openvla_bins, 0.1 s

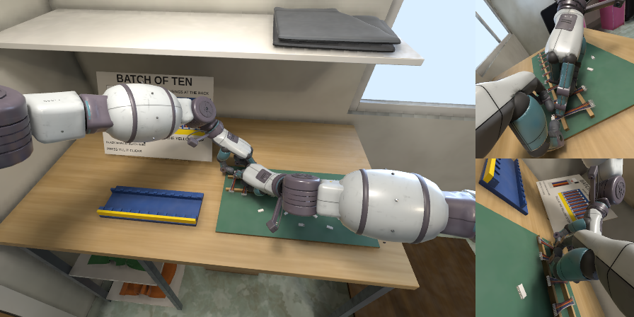R 65 92 765, 8 31 95, -73 -63 27, 0, tips 44 96 117, 40 136 150, 7 49 80. L 0 50 808, 2 76 65, -99 -5 9, 11, tips 24 -36 133, 26 -79 135, 9 -55 84. Base. Head 0 46. Camera 631, 0 -70 -71

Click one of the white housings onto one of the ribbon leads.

128 128 128 128 128 128 0 128 128 128 128 128 128 128 128 128 128 128 128 128 128 128 22 128 128 128 128 128 128 128 128 131 128 128 128 128 128
